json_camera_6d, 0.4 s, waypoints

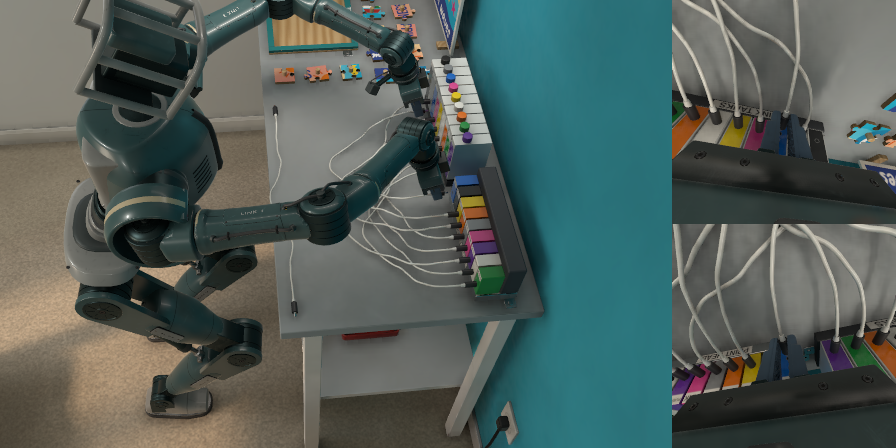R 224 -73 1649, 31 52 80, -12 -81 57, 11. L 199 -281 1797, 31 52 80, -12 -81 57, 11. Base. Camera 1348, 3 -58 -81
{"right": {"position": [0.224, -0.073, 1.649], "rotation": [-0.945, 0.270, 0.187, -0.118, -0.811, 0.573], "gripper": 0.011}, "left": {"position": [0.199, -0.281, 1.797], "rotation": [-0.944, 0.270, 0.189, -0.117, -0.811, 0.573], "gripper": 0.011}, "base": [0.000, 0.000, 0.000]}

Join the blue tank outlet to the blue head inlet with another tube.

{"right": {"position": [0.232, -0.073, 1.650], "rotation": [-0.945, 0.257, 0.201, -0.099, -0.813, 0.574], "gripper": 0.000}, "left": {"position": [0.205, -0.282, 1.798], "rotation": [-0.942, 0.280, 0.186, -0.128, -0.810, 0.572], "gripper": 0.000}, "base": [0.000, 0.000, 0.000]}
